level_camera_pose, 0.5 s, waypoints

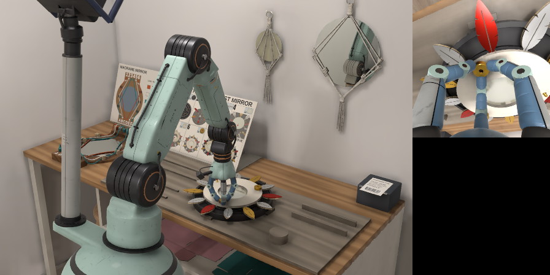R 43 884 1590, 0 100 0, -4 0 100, 20, tips 0 -18 146, 16 9 146, -15 9 146. Base. Camera 950, -1 38 92, 100 2 0
R511721647500600500496500600020t500500500i500500500m500500500 B500500500

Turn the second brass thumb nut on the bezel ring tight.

R511721647501600500548500588005t500513493i483491490m516487490
